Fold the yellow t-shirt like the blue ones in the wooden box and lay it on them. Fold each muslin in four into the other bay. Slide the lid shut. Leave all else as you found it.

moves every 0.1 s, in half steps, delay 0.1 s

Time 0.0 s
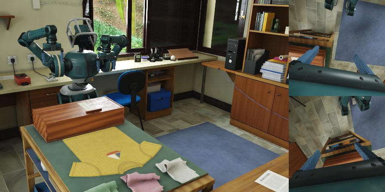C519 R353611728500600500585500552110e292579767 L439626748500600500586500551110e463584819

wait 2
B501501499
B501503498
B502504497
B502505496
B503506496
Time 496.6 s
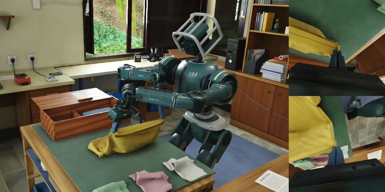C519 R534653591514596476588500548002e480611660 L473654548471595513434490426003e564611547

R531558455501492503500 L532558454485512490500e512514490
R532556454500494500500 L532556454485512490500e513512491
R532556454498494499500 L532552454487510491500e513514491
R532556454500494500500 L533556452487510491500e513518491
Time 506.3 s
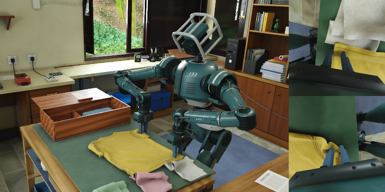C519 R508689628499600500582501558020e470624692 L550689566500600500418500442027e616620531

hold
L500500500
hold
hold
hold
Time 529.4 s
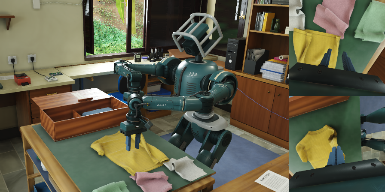C519 R496658626497600498582503557002e468608696 L495660529497600498418497443035e571608542

R554502534498500504500e498494513
R553514533496500503500
R551522532
R546528530499500502500
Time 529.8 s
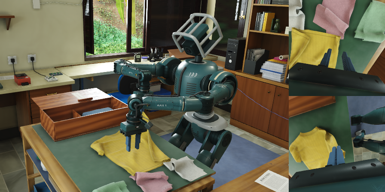C519 R507660633495600496582507557002e468608697 L495660529497600498418497443035e571608542

R541532525
R533528519
R522520513499500502500
R512510508
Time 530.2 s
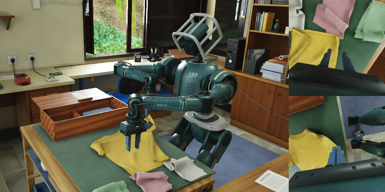C519 R514666637493600496582508557002e468611696 L495660529497600498418497443035e571608542

hold
hold
R500500500
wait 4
R491500495
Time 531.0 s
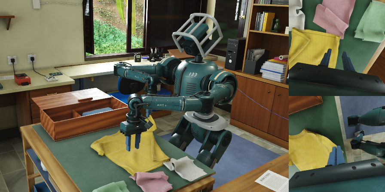C519 R515666638493600495582508557002e468611696 L495660529497600498418497443035e571608542

R483500489501500498500
R473500482502500496500
R466500478503500495500
R461500476503500495500
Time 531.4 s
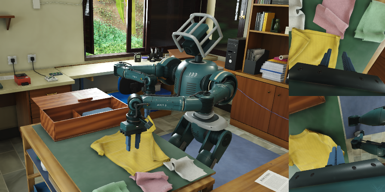C519 R510667635495600497582506557002e468612697 L495660529497600498418497443035e571608542

R457500474503500495500
R454502470504500496500
R454502470505500494500
R456504471505500494500
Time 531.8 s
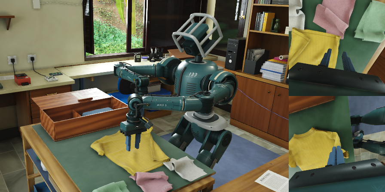C519 R501667629500600500582500558002e468612696 L495660529497600498418497443035e571608542

R455508473504500493500
R457512474505500491500
R457514474506500492500e502502483
R457514474505500494500e503500477
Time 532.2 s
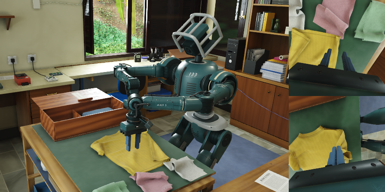C519 R493668624506600503582493557002e468614694 L495660529497600498418497443035e571608542

R457516474505500494500
R458518472506500492500
R458516472506500492500
R460520473505500494500
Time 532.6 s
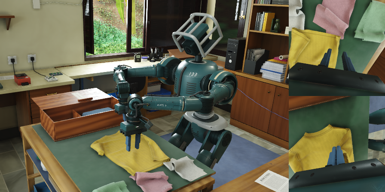C519 R484672618512599508581486557002e469615688 L495660529497600498418497443035e571608542

R460520473504500493500
R459522475505500494500
R459524475504500496500
R461526476504500496500
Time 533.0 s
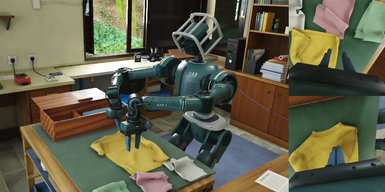C519 R474677612518597513580478556002e472618678 L495660529497600498418497443035e571608542

R463526477503500495500
R466526478502500496500
R471526481503500499500
R479522485
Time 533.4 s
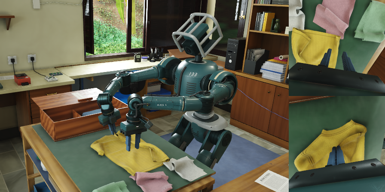C519 R467682607522596515579474556002e475621671 L495660529497600498418497443035e571608542

R483516489500500500500
hold
hold
R500500500
